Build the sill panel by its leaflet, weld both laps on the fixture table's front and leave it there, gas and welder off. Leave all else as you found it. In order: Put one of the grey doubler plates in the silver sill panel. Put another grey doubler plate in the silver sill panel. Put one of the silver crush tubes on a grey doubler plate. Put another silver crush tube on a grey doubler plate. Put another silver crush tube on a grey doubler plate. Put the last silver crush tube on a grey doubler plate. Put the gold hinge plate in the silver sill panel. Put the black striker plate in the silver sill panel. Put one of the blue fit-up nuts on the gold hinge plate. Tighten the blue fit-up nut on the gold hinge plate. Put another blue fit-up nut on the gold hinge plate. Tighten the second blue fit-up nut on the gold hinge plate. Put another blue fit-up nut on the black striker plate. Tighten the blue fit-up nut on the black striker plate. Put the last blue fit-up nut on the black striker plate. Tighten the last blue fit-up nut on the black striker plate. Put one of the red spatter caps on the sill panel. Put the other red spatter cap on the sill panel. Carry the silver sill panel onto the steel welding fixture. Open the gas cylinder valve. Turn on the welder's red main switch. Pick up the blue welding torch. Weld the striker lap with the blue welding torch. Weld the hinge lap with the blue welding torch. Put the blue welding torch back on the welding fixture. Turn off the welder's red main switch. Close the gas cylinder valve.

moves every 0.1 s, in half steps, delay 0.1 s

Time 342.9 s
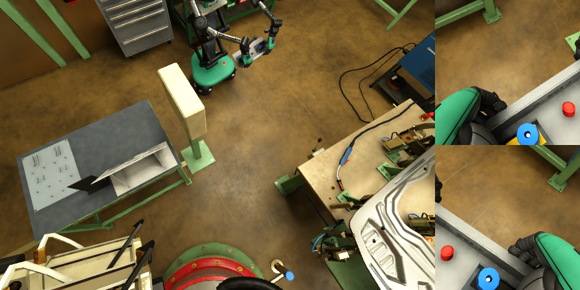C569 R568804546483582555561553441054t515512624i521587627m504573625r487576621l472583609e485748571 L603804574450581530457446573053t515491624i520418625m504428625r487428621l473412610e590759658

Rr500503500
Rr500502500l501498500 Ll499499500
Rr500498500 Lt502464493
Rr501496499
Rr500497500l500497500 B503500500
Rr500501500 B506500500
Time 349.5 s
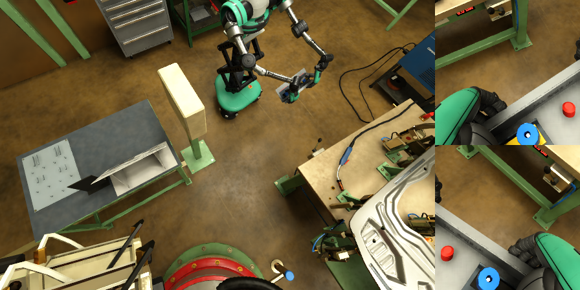C569 R646804465481582554563553443054t515512624i521588627m504573625r487576621l472583609e562748488 L680804494449581528454446571052t515491624i520418625m504428625r487428621l472411609e664758578

Rr500497500 B512501501
Rr500496500 B512501501
Rr500498500l501498500 B512501501
Rt502533493r500503500 B511500500
B511500500
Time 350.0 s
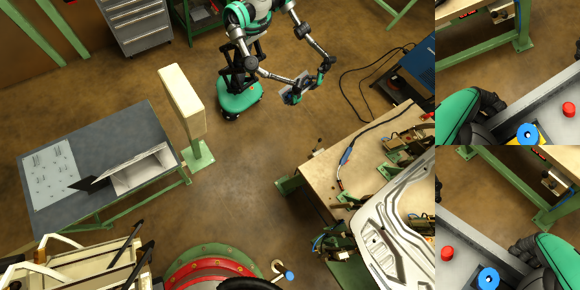C569 R651804461481582554563553443054t515512624i521588627m504573625r487576621l472583609e567748483 L685804490449581528454446571052t515491624i520418625m504428625r487428621l472411609e669758572

Rt502532494r500501500l501497500 B511500500
Rr500496500 B511501500
B510501500
Rr500499500l500496501 L499492503 B509501501
Rt502533493r500503500 B509500501
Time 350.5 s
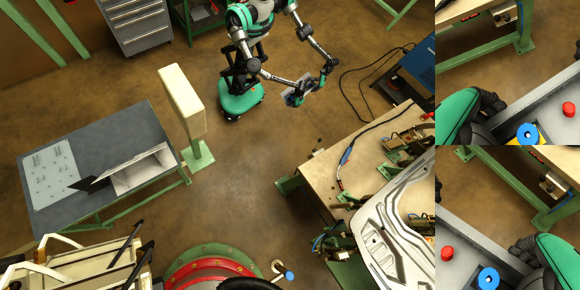C569 R654804457481582555563553443054t515512624i521588627m504573625r487576621l473583609e570748480 L688804486449581528454446571052t515491624i520418625m504428625r487428621l472411609e672758569

B509500500
Rr500501500l501498500 B509500500
Rt502532494r500497500 B508501500
Rr500496500 B508500501
Rr500499500l500497500 B507500500
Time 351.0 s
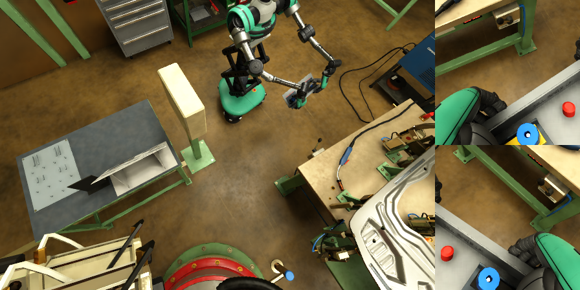C569 R657804454481582554563553443054t515512624i521588627m504573625r487577621l472583609e573748476 L691804483449581528454446571052t515491624i520418625m504428625r487428621l472411609e675758566

Rr500503500 B506500500
Rt502533493l500496501 B505501500
Rr501500500 B505500501
Rt502532494r500496500 B505500500
Rl501498500 B504500500
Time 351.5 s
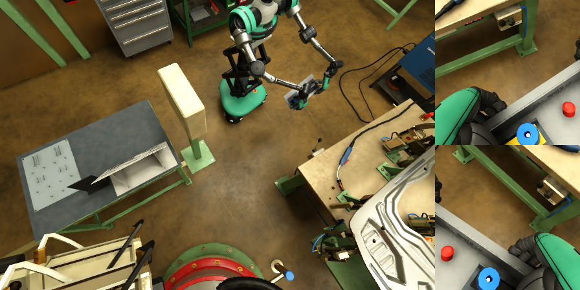C569 R659804452481582554563553443054t515512624i521588627m504573625r488578621l472583609e575748474 L693804481449581528454446571052t515490624i520418625m504428625r487428621l472411609e677758564

Rr499500500 Lm500510498 B503501500
Rt502533493r500503500 B502500500
Rl500497500
Rt502532494r501500500 B501500500
Rr500496500
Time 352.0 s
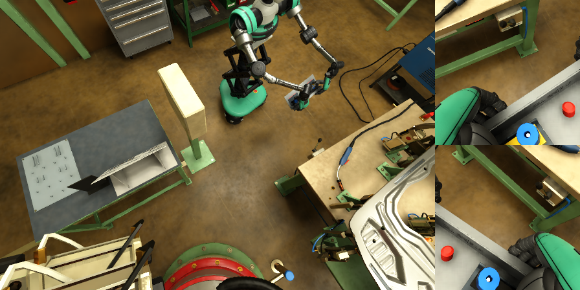C569 R661804451481582554563553443054t515512624i521588627m504573625r487578621l472583609e576748473 L694804480449581528454446571052t515490624i520418625m504428625r487428621l472411609e678758563

Rl501496501 B503500500
Rr500501500 B505500501
Rt502533493r500503500 B509500501
Rl501498500 B511501500
Rt502533494m501482495r500499500 B515501500
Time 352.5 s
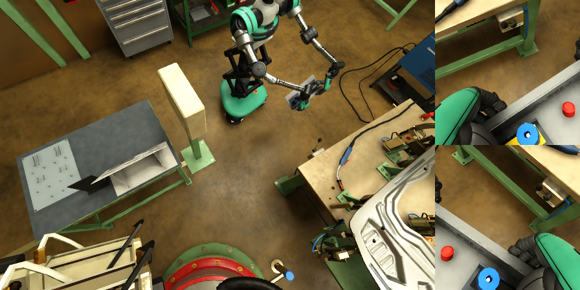C569 R662804449481582554563553443054t515512624i521588627m504573625r487577622l472583609e578748472 L695804479449581528454446571052t515490624i520418625m504428625r487428621l472411609e679758562

Rr500496499l500498500 B518501501
Rl500497501 B522501501
Rm501481494r500501500l500496501 B524501501
Rl501497500 B527501501
Rt503533493l501498500 B529501501
